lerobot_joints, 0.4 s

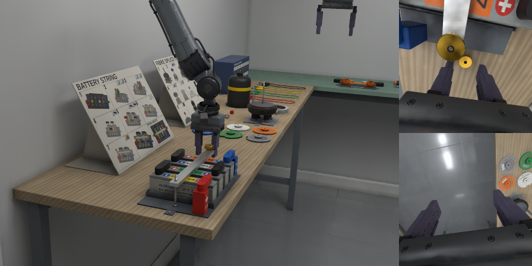R joints 118 -3 -124 118 -47 10 -153, 320 19 423, 0 0 -100, 0 100 0, 94. L joints -21 61 -73 99 8 -36 77, -18 341 53, 0 0 -100, 0 100 0, 42. Torso joints 769. Base. Camera -1301 -91 516, 90 32 -29, 34 -94 3
{"right_j1.pos": 117.9, "right_j2.pos": -3.4, "right_j3.pos": -123.7, "right_j4.pos": 118.4, "right_j5.pos": -47.0, "right_j6.pos": 9.6, "right_j7.pos": -153.1, "right_grip.pos": 100, "left_j1.pos": -21.2, "left_j2.pos": 61.1, "left_j3.pos": -73.3, "left_j4.pos": 99.0, "left_j5.pos": 7.9, "left_j6.pos": -35.9, "left_j7.pos": 77.3, "left_grip.pos": 44, "t1.pos": 768.8, "forward.pos": 0.0, "left.pos": 0.0, "turn_left.pos": 0.0}

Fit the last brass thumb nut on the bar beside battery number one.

{"right_j1.pos": 117.9, "right_j2.pos": -3.4, "right_j3.pos": -123.6, "right_j4.pos": 118.4, "right_j5.pos": -47.0, "right_j6.pos": 9.6, "right_j7.pos": -153.1, "right_grip.pos": 100, "left_j1.pos": -20.0, "left_j2.pos": 56.2, "left_j3.pos": -72.8, "left_j4.pos": 91.0, "left_j5.pos": 6.6, "left_j6.pos": -32.7, "left_j7.pos": 76.9, "left_grip.pos": 2, "t1.pos": 768.8, "forward.pos": -0.2, "left.pos": 0.0, "turn_left.pos": 0.0}
